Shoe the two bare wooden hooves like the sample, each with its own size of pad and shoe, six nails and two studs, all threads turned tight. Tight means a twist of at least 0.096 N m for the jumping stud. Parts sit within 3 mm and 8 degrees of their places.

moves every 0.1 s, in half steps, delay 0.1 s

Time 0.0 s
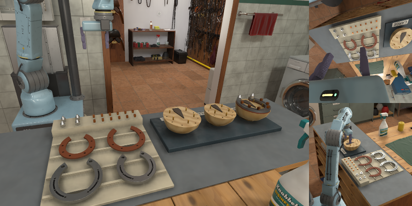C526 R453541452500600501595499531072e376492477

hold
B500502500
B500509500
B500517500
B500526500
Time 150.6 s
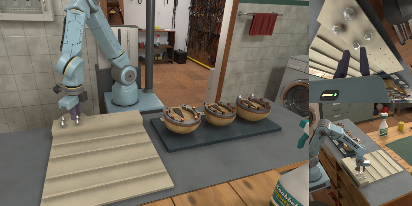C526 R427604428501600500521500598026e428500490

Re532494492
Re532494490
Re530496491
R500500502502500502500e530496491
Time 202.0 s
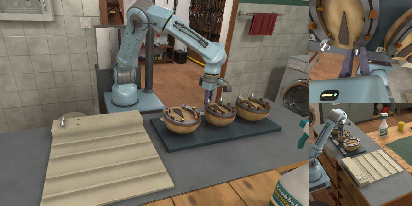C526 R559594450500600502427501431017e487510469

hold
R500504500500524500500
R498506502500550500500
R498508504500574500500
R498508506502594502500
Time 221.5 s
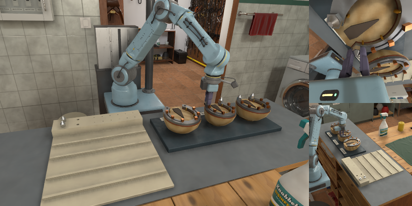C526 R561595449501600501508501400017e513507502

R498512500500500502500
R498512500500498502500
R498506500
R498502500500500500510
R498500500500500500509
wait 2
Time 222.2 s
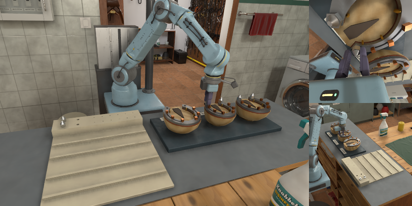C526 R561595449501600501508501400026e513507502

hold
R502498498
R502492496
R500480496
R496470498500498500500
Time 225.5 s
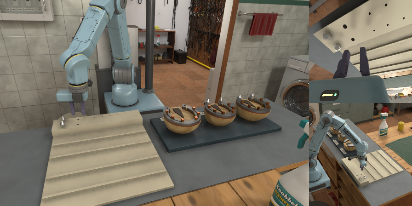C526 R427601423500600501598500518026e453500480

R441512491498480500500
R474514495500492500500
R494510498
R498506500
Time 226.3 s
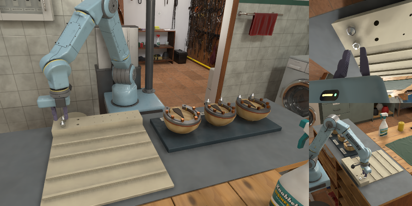C526 R416604421500600500595500532026e448502476

hold
R502516500
R502530500
R500530498
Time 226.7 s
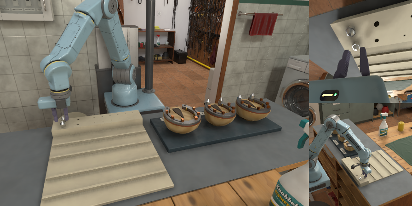C526 R417607421500600500595500532026e447503474

R500522500500498500474
R498512498
R496504498
R496500500
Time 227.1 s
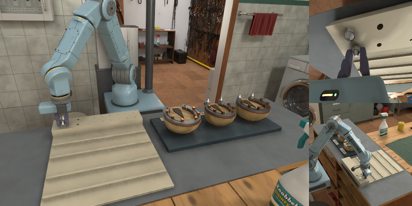C526 R416610421500600500595500532018e446504472

hold
hold
hold
R500474500
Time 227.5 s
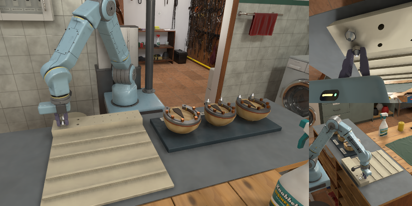C526 R416610421500600500595500532017e446504472

R506450500
R530446507500494500500
R557456511500486500500
R581470516500480500500
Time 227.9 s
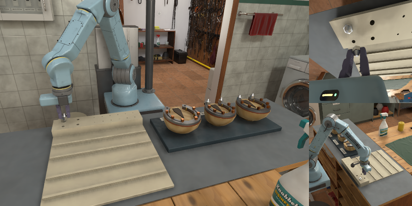C526 R422600422500600500593500537017e450499480

R595482519500478500500
R601488521500476500500
R603488521500474500500
R603488521500474500500
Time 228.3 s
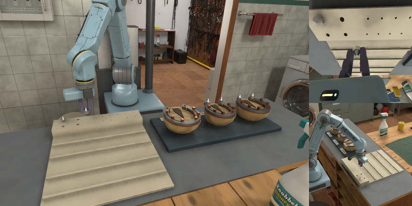C526 R444596427500600500584500554017e458495489

R601488521500476500500
R603488521502476498500
R599488519502476498500
R601488521500476500500
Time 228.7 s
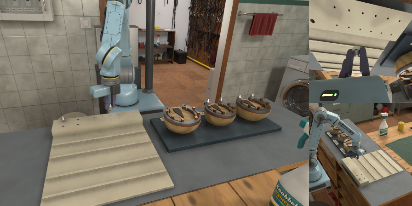C526 R466594432500600500573500568017e463493496

R603488523500476500500
R603488521500474500500
R603488519500474500500
R601488521500476498500
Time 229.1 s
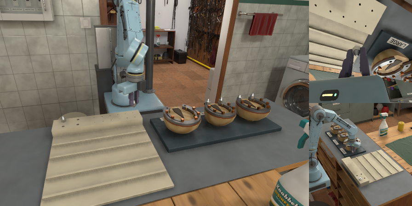C526 R489591437499600500558500581017e468492499

R599490521500476498500
R597490519500476500500
R599492519500476500500
R601494521500476500500
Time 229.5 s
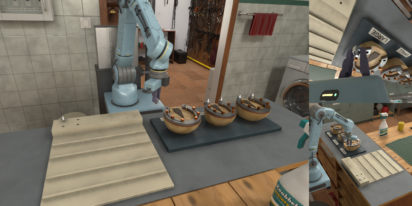C526 R511589442499600500542500591017e474493499

R601496521500476498500
R599500521502476498500
R585504518502478500500
R557512511500486500500
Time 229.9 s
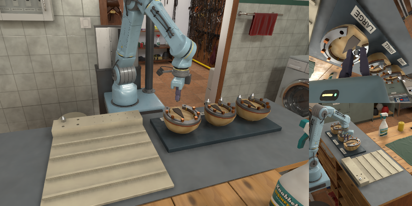C526 R532589447500600501525499597017e482496495

R528518507
R510514502
R504508502
hold
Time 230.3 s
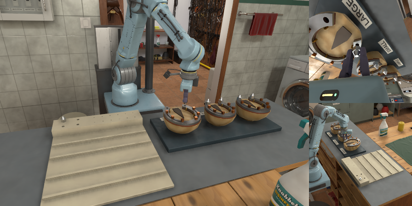C526 R536592448500600500523500597017e485497493

hold
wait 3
R500504498502500500500
R500510498504500498500
R500510498504500498500
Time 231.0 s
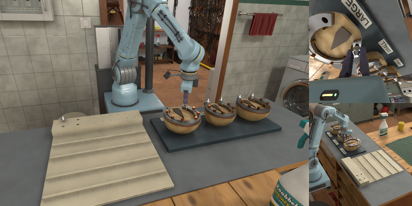C526 R536593447501600502523498597017e485497492

R500508500
R500506500
R498506500
hold
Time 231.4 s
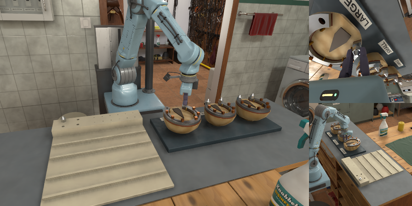C526 R536594447501600503523497597017e485498491

hold
R500504500500522500500
R502504498500548502500
R504506498500574502500
R504508496502594502500e525504511
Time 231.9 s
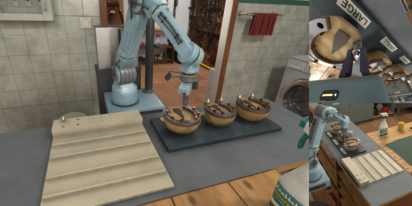C526 R536594447501600502546497589017e487498492

R504508494502606504500e529504511
R504508494502606504500
R502508492502606504500
R500508492502606504500
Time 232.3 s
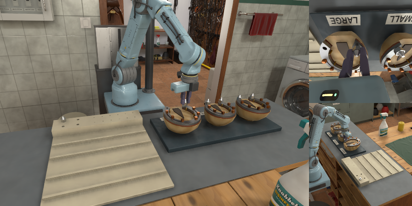C526 R537594446501600502595498531017e492498495

R498508492500604502500
R496508492500606502500
R496508494502604504500
R494508494502606504500
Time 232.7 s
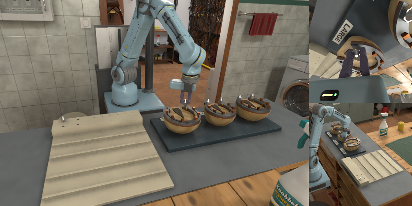C526 R537594444502600502589500454017e495499497

R492508494500606504500
R492508496500608504500
R490506498500608504500
R490506498500604504500
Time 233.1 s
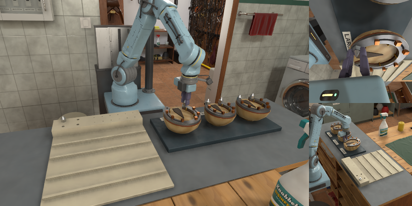C526 R536594443501600502529502404017e499500500

R490506500502606504500
R490506502502606504500
R492504504500604504500
R492504504500602504500
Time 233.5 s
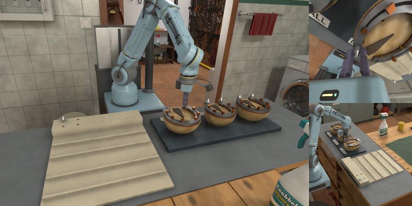C526 R535594443501600503453503412017e503501504

R494502504500586502500
R494500504500562502500
R496500502500532502500
hold
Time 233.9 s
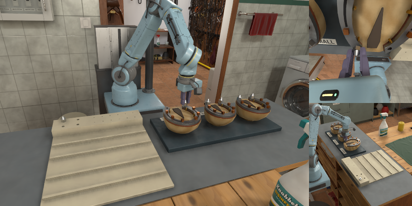C526 R534595444501600503413503450017e506501507

hold
R498500500500500502511
hold
R500500500
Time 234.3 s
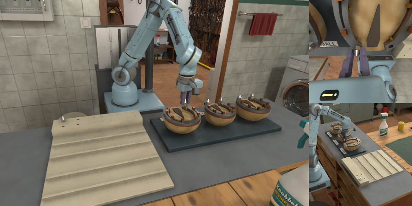C526 R533595444501600503412502452022e506501507

hold
R500500500500496500500
R498500496500476498500
R496498492500452498500
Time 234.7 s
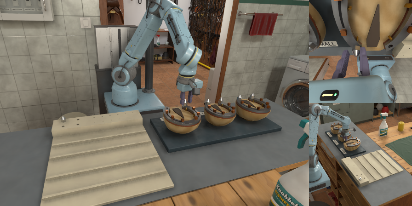C526 R533594444501600503414502449028e506501506

R500498490500424498500
R508500492500400498500
R512502493500394498500
R514500495500390498500
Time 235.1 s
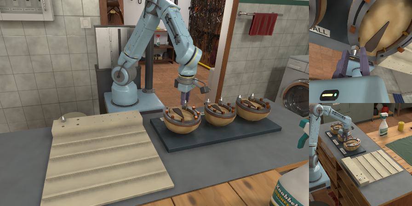C526 R534594442501600503460503408028e502500502

R512500497500390498500
R512500501500392498500
R512500505502390498500
R510500508502392498500
